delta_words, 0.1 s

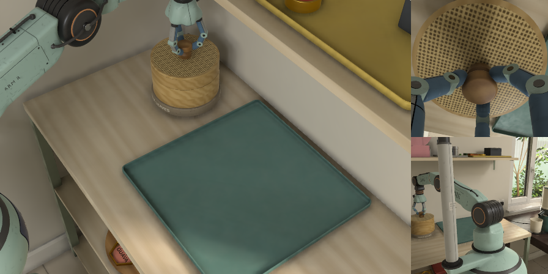R -57 944 1228, 0 100 0, 40 0 -92, 34, tips 0 -24 146, 24 8 146, -19 17 145. Base. Camera 1122, 0 73 68, 100 0 0

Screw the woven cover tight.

R near 2 cw 12 close 15t500532481i457487471m532469470 B500500500
